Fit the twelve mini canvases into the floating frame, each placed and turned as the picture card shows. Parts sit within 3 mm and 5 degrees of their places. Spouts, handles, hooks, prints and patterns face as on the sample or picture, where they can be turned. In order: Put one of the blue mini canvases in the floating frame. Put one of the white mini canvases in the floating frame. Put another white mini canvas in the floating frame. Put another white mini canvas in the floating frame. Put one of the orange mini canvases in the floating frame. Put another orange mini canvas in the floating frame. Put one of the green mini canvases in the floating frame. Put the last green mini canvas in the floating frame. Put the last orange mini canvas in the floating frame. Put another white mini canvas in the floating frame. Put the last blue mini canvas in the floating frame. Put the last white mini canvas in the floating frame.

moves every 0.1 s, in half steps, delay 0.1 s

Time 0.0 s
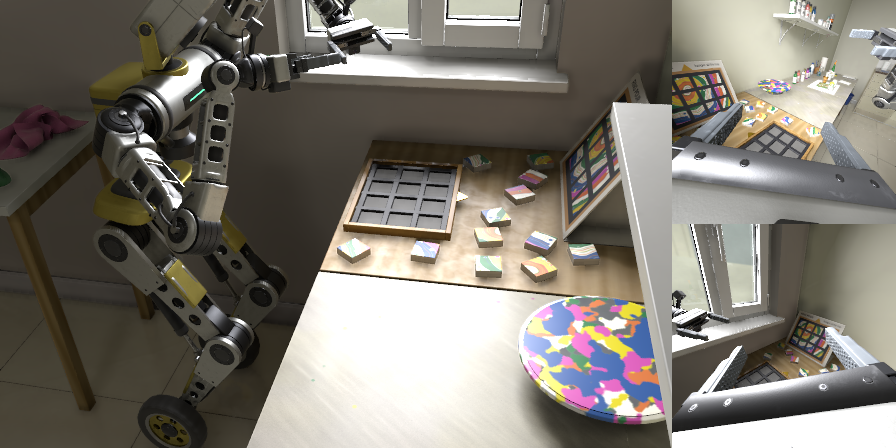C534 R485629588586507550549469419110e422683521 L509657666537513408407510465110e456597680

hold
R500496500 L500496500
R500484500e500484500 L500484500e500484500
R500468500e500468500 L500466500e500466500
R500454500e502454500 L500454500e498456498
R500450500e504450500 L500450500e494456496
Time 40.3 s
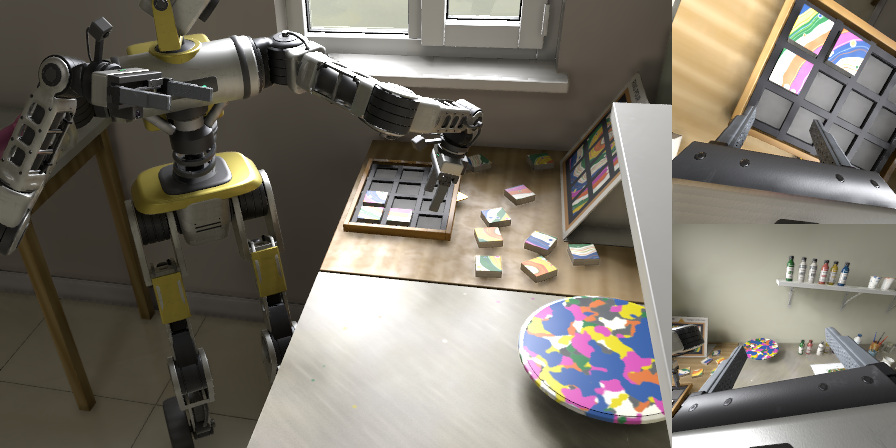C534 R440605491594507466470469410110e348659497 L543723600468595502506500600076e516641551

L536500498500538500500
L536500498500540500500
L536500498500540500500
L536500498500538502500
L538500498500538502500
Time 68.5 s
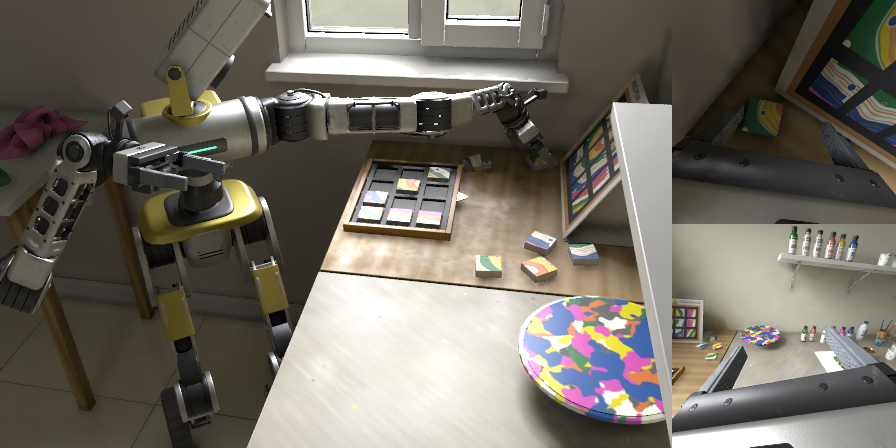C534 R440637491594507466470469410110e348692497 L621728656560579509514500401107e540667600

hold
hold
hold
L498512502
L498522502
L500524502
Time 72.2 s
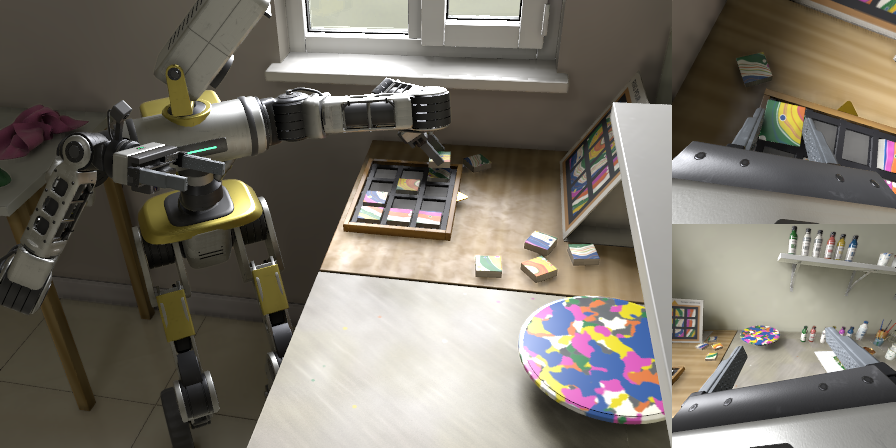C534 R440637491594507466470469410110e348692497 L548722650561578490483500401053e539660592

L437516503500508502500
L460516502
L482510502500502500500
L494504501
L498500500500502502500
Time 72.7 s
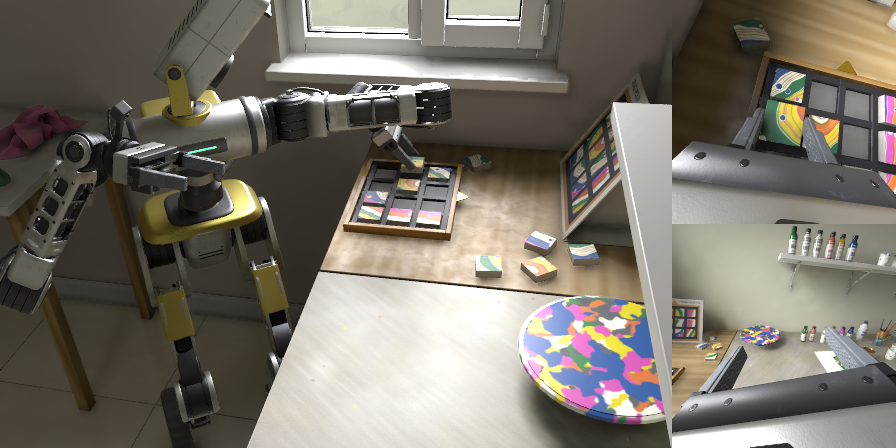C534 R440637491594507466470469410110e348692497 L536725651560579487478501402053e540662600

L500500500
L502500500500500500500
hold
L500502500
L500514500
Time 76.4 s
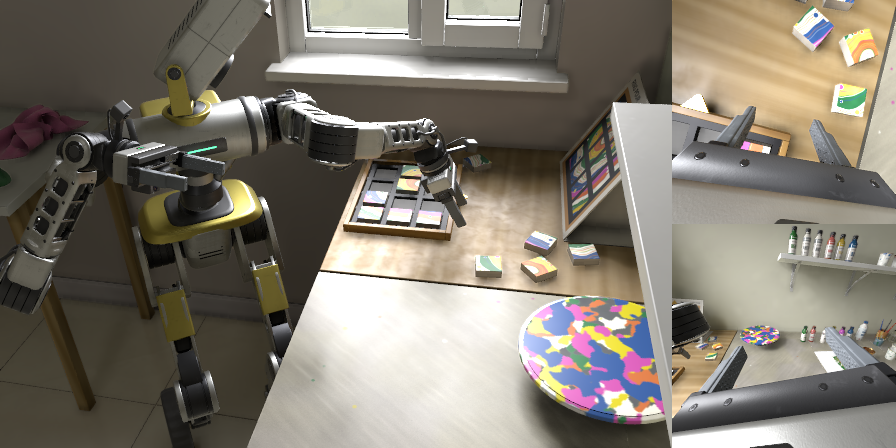C534 R440637491594507466470469410110e348692497 L559723579542590493484500401076e486648536

L528502411501496508500
L526506412499498508500
L525514418499498506500
L522522428499498506500
L516526447500498504500
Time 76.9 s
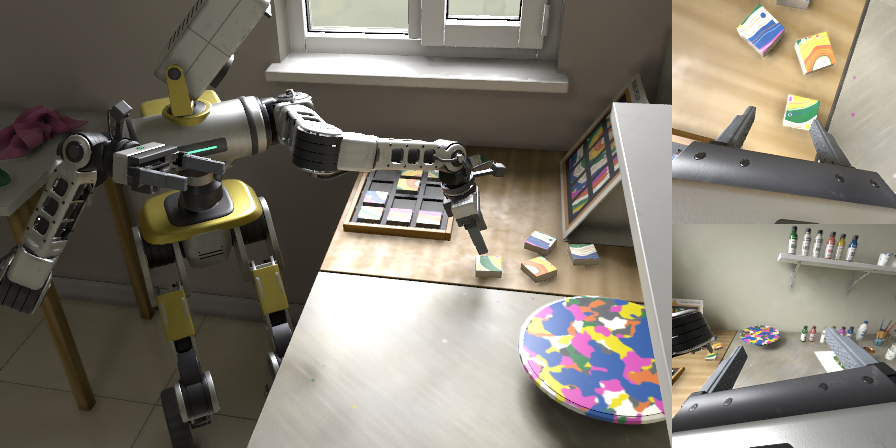C534 R440637491594507466470469410110e348692497 L566725556536593495486500401076e482651534

L512524467500498504500
L506516485
hold
hold
hold
L500512500
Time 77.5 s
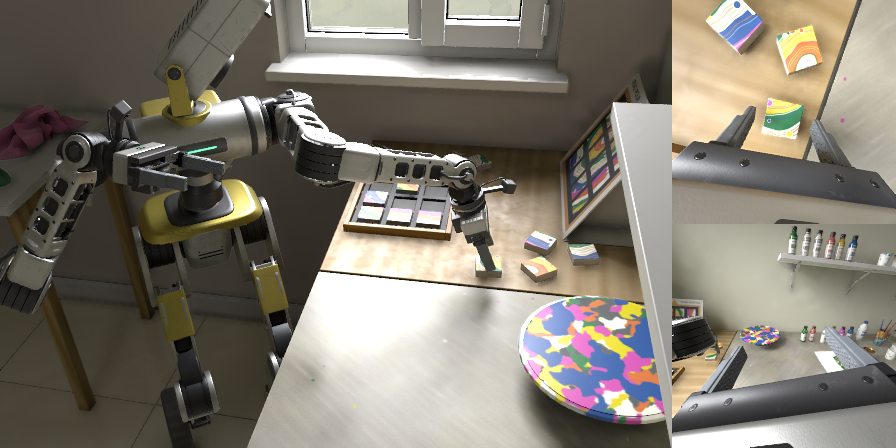C534 R440637491594507466470469410110e348692497 L567729552535594495487500401076e483654533

L500522500
L500524500e506506501
L500518500
L500510500
L500506500
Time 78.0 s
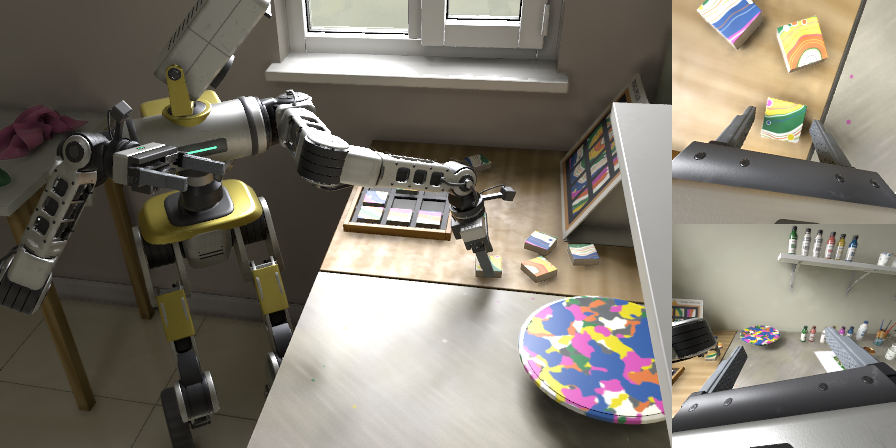C534 R440637491594507466470469410110e348692497 L567734552535594495487500401076e484656533

hold
hold
L500500500500500500474
hold
hold
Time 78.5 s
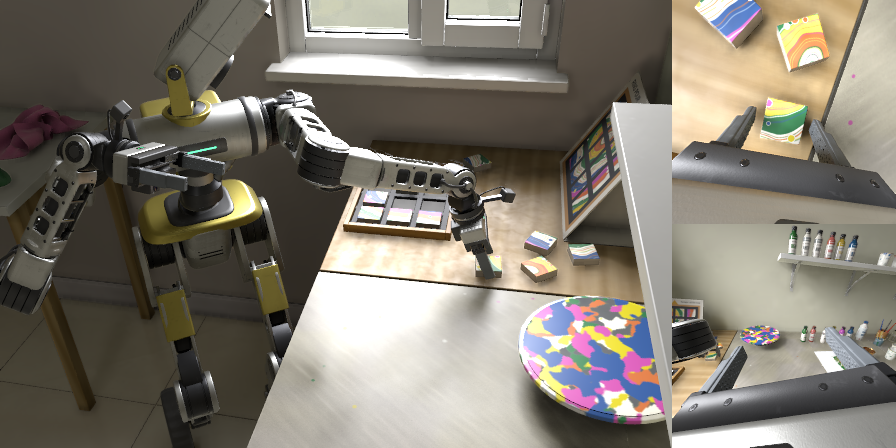C534 R440637491594507466470469410110e348692497 L567734552535594495487500401053e484656533

hold
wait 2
L500482500
L500464502
L497456506500496498500
L494460513500490500500
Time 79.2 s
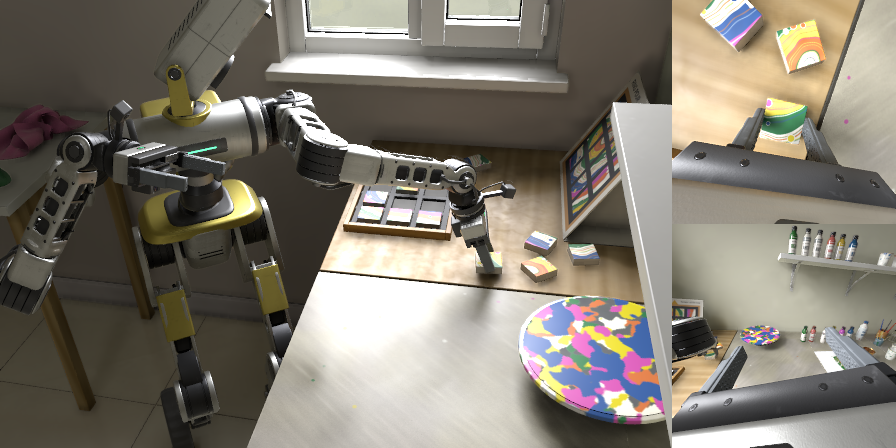C534 R440637491594507466470469410110e348692497 L567729552535594495487500401053e483653534

L491468525500482500500
L485478541500474500500
L482488550500466500500
L480494554500462500500
L480500556502462500500
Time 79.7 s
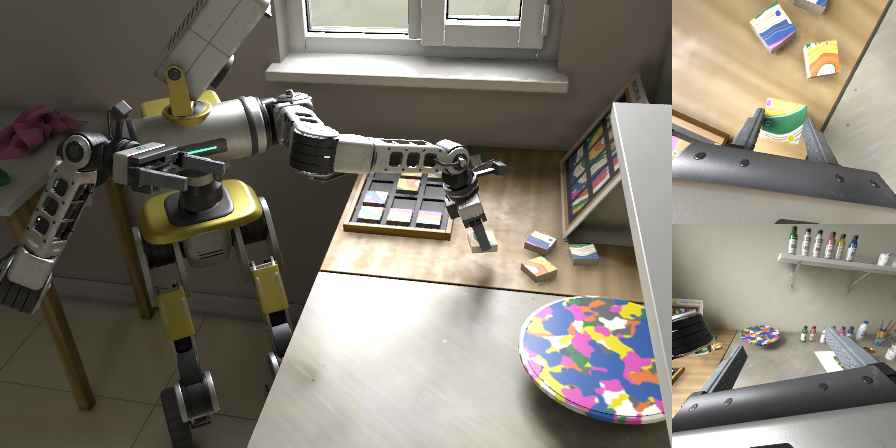C534 R440637491594507466470469410110e348692497 L563723562535593503511499401053e480651533

L480500556502462500500
L480500556500462500500
L480500556500462500500e508498503
L480500556500462500500
L480500556500462500500
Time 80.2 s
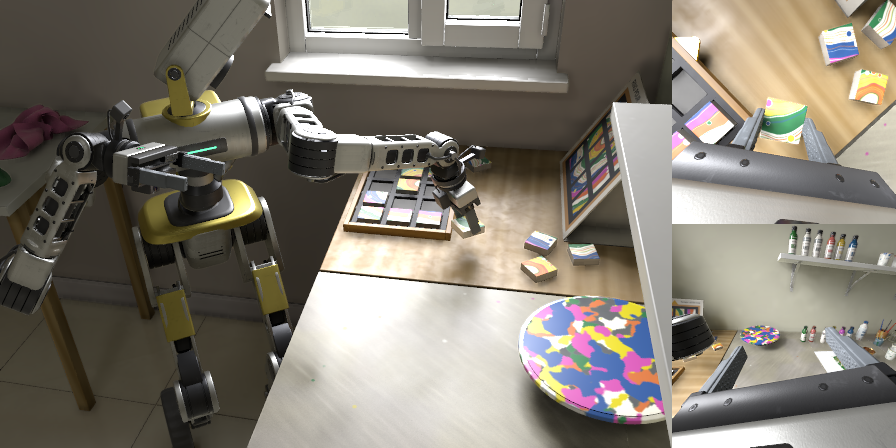C534 R440637491594507466470469410110e348692496 L558723577532593516545500411053e481651534

L480500556500462500500
L480500556500462500500
L478500556502462500500
L478500556502462500500
L478500556500462500500
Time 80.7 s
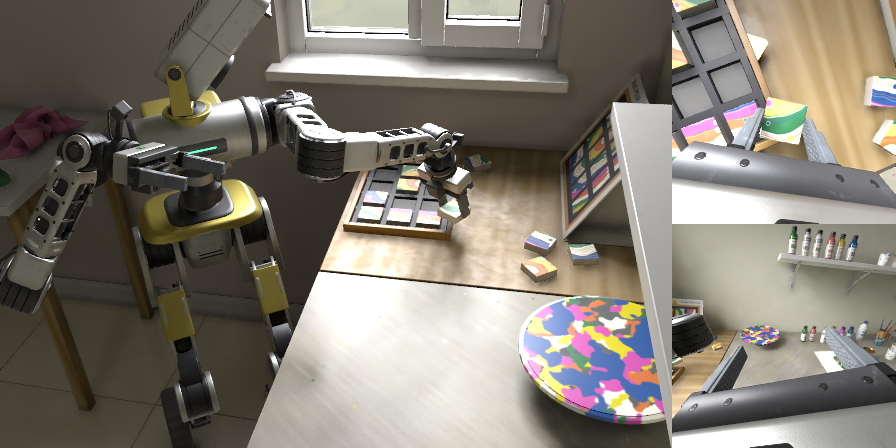C534 R440637491594507466470469410110e348692496 L552723592525593526574500432053e485654534

L480500556500462502500
L480502556500460502500
L480504554500462500500
L480506550500466498500
L483510544500470500500
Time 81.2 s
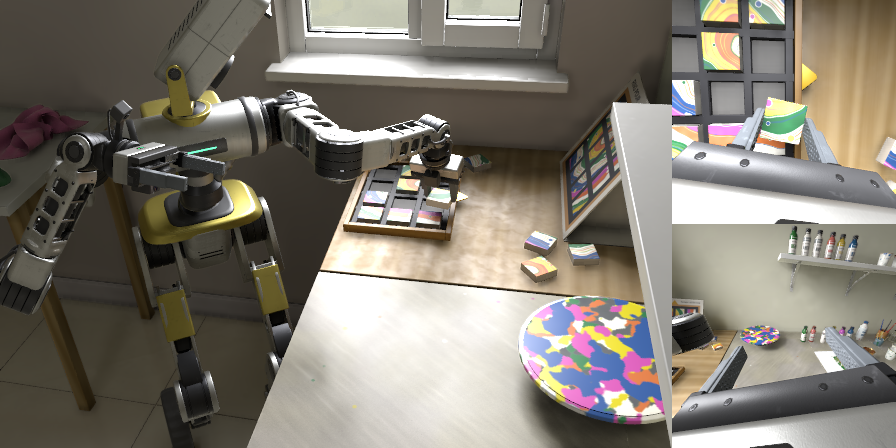C534 R440637491594507466470469410110e348692496 L546723607513594533593500463053e493656537

L488514533500478500500
L492514521500486500500
L495508509
L498504504500498500500
hold
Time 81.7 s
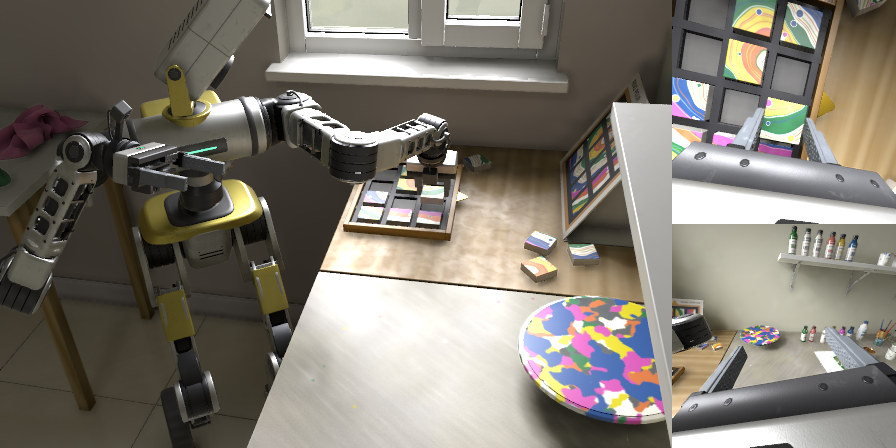C534 R440637491594507466470469410110e348692496 L544726614509594534597500477053e498658538

hold
L502512498e502500500
L502524498e504506500
L500526498e504512500
L500520500e504510500
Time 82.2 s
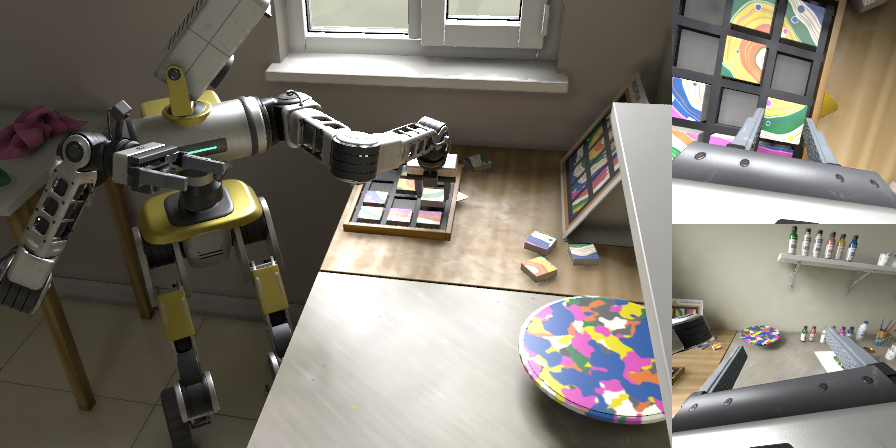C534 R440637491594507466470469410110e348692496 L544730614508594534597500477053e499659538

L500514500
L500510500
L500508500
L500504500500500500510
L500500500500500500507
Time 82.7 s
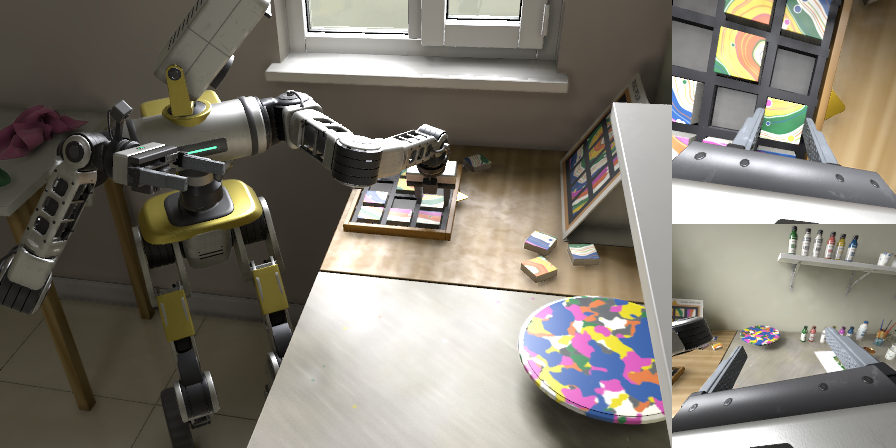C534 R440637491594507466470469410110e348692497 L544733614508594534597500477053e499660539

hold
hold
hold
hold
L500484500
L502470498
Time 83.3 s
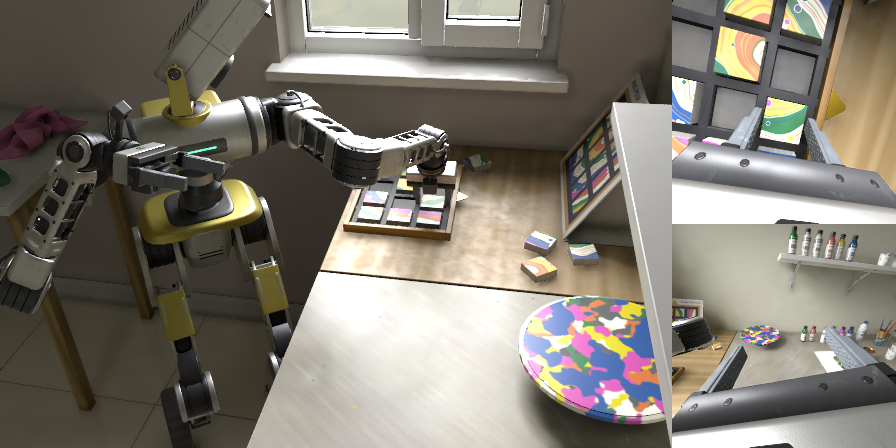C534 R440637491594507466470469410110e348692497 L544731614508594534597500477060e499660539

L507462491500504500500
L514464479502508500516
L529472457502516500500
L545482439502524500500
L555490426500530500500
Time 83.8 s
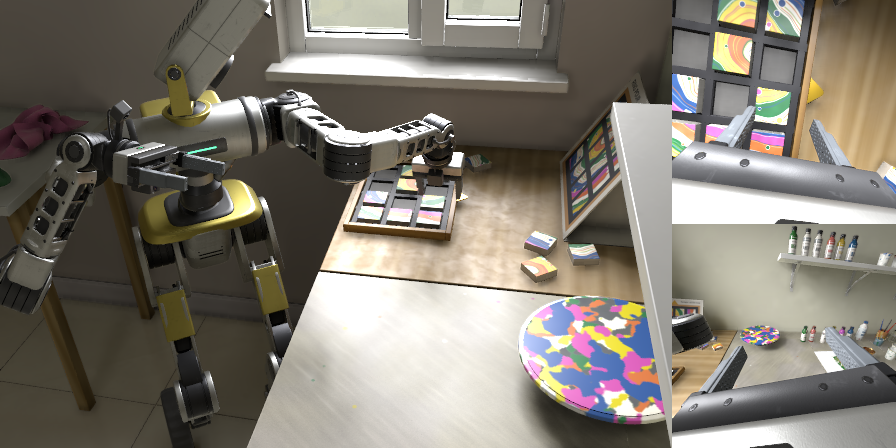C534 R440637491594507466470469410110e348692497 L550723605512593534594500466076e493657536

L559496418500534500500
L562498414500536498500
L562500414502536498500
L562502414502534500500
L562502414500534500500e508500503
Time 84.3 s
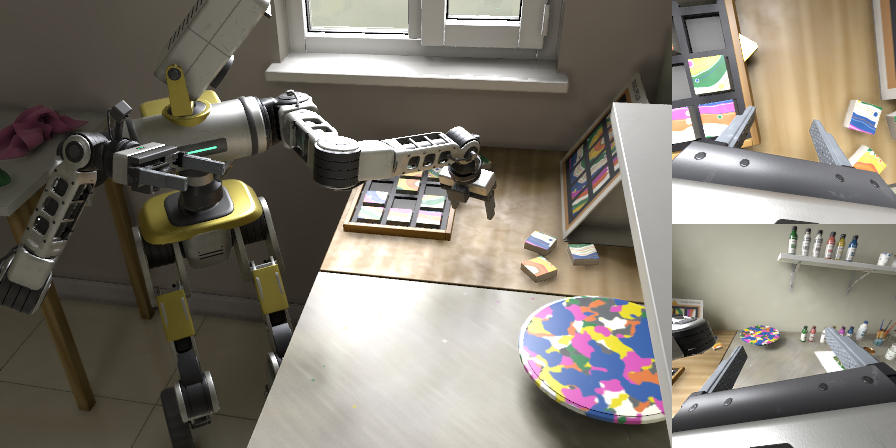C534 R440637491594507466470469410110e348692497 L567723582523593530578501438076e490659535

L562500414500536498500
L562500414500536498500
L564502415500534498500
L562504416500534498500
L557512422500532498500
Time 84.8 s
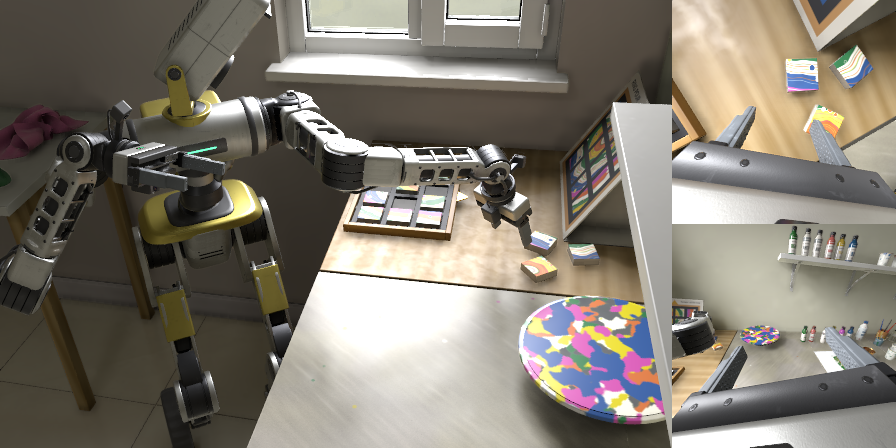C534 R440637491594507466470469410110e348692496 L584723559532592522554501416076e495661537

L550520431498528498500
L539526454498520500500
L527526477498510500500
L515516494
hold
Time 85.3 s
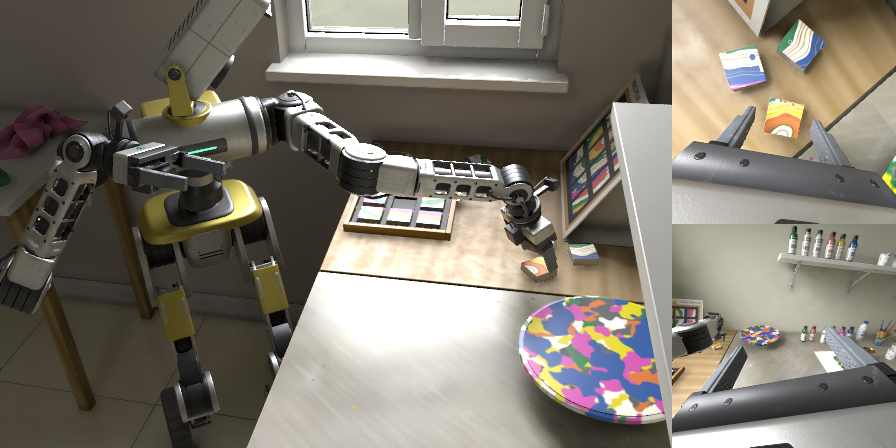C534 R440637491594507466470469410110e348692496 L593729548535592516541500409076e502666540

L500500500
hold
hold
hold
L500512502
L500524502
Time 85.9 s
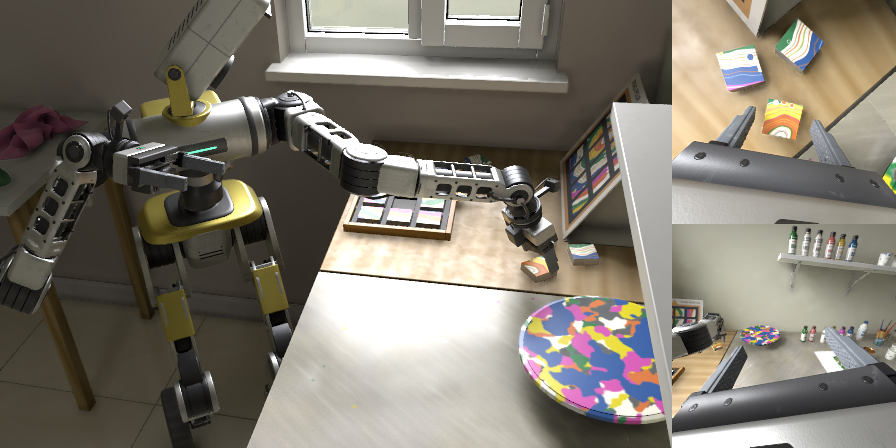C534 R440637491594507466470469410110e348692496 L593729548536592515541500409076e502666540

L502524500
L500518500
L500512500
L500506500
hold
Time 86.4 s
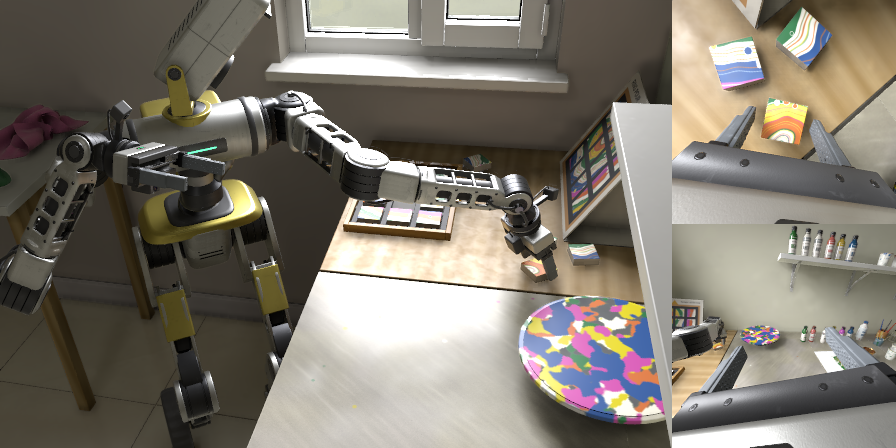C534 R440637491594507466470469410110e348692496 L593734548535592516541500409076e503669540

L500500500500500500474
hold
hold
hold
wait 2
L500482500
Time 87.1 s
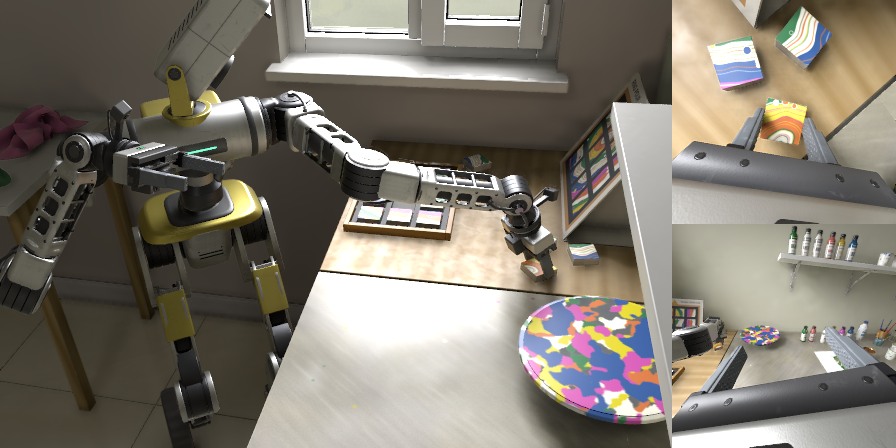C534 R440637491594507466470469410110e348692496 L593734548535592516541500409053e503669540

L498466500
L490456503502502500500
L482458514502504500500
L473468539500508500500
L465478562500514500500
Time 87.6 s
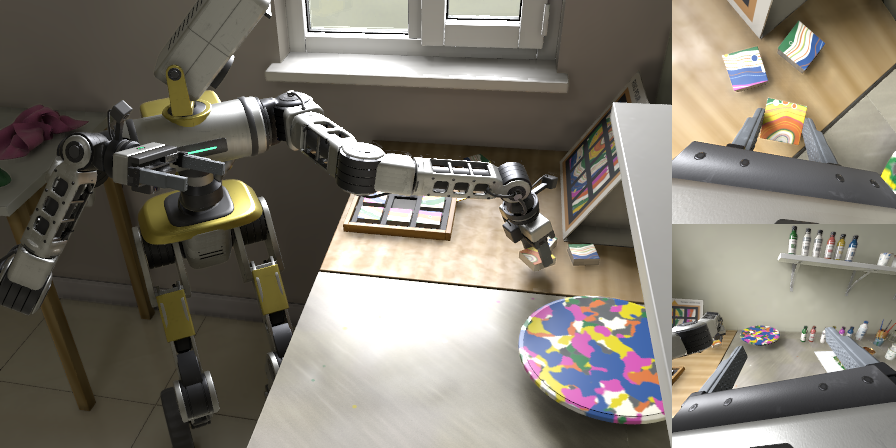C534 R440637491594507466470469410110e348692496 L590725550536592515538500408053e499661538

L457488582500518500500e476450495
L454494591500520500500e484444502
L451498593500522500500e495446509
L451500595502522502500e506454515
L451500595502522502500e518456522
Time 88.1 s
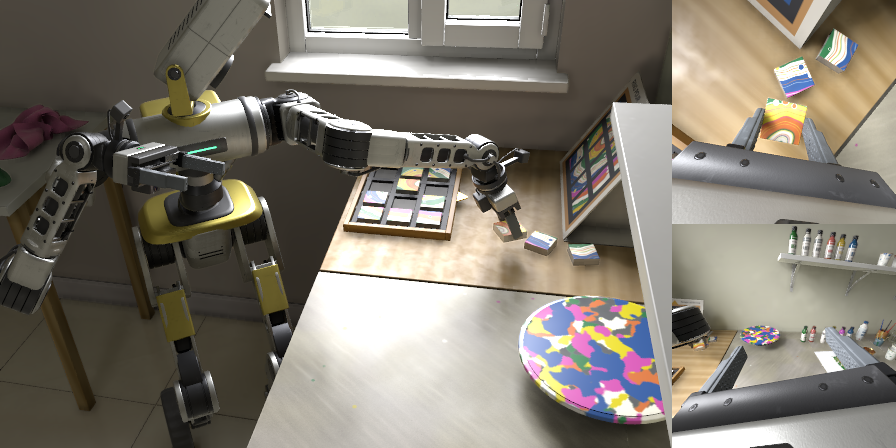C534 R440637491594507466470469410110e348692497 L578722573539592508521499402053e496648540

L449502595502522500500
L449500595502522500500
L451498593502522500500
L453500593500522502500
L451502595500522502500
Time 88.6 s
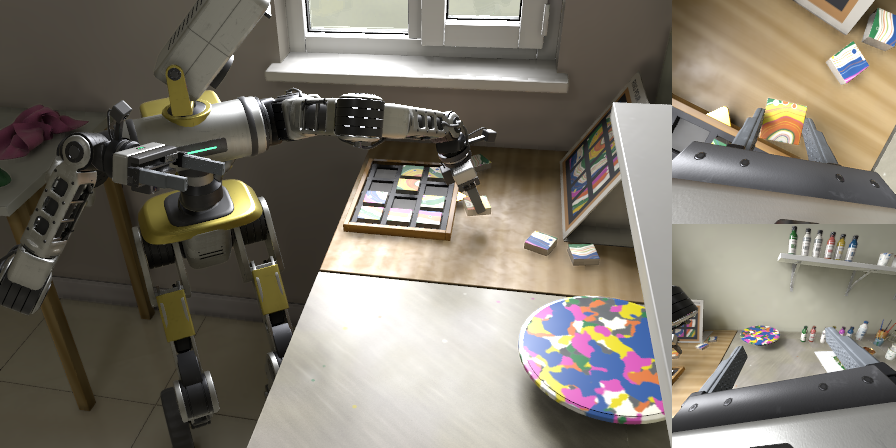C534 R440637491594507466470469410110e348692497 L565722599539592501502500400053e505640548

L451502595500522500500e564494555
L451502593502522500500e565498564
L456506586502520500500e565506568
L462512574500518500500e561512569
L472514555500514500500
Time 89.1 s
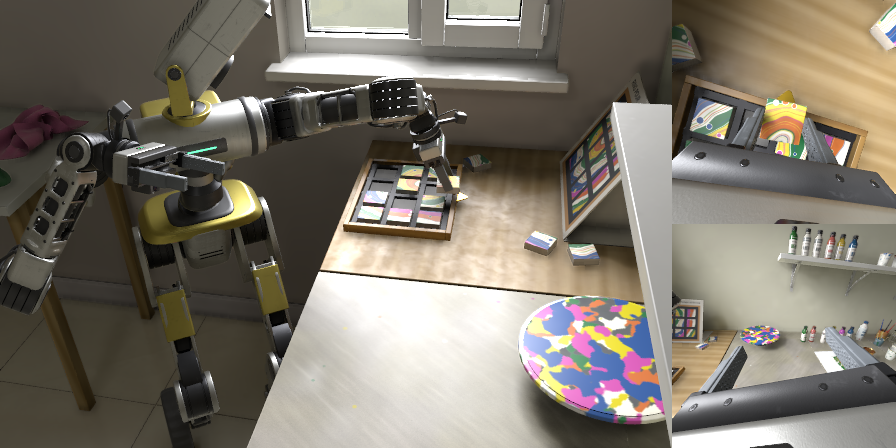C534 R440637491594507466470469410110e348692497 L552723623538592493483500401053e523641565

L482514536502508500500
L492508517502504500500
hold
hold
hold
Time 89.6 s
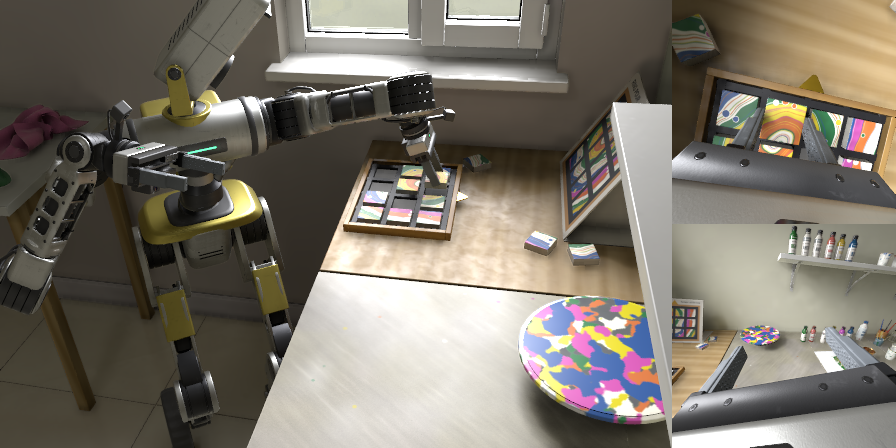C534 R440637491594507466470469410110e348692497 L549726630538592492477500403053e527643570

L498514498
L498528498
L500528500
L500520500
L500514500
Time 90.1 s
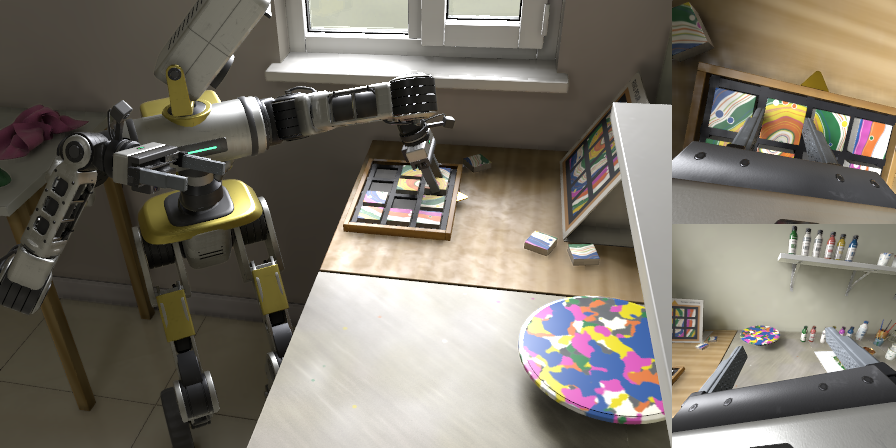C534 R440637491594507466470469410110e348692497 L549731630538592492477500403053e528645572

L500510500
hold
L500502500500500500510
L500502500500500500507
hold
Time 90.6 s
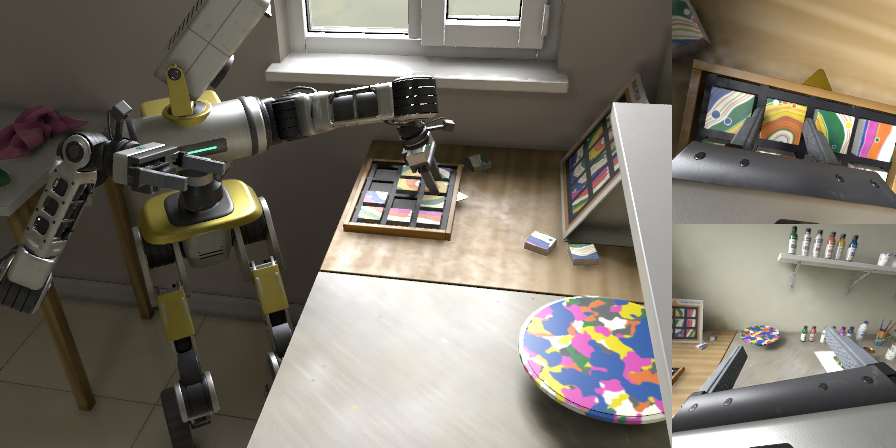C534 R440637491594507466470469410110e348692497 L549733630538592492477501403063e529645572

hold
hold
hold
hold
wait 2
L500484500
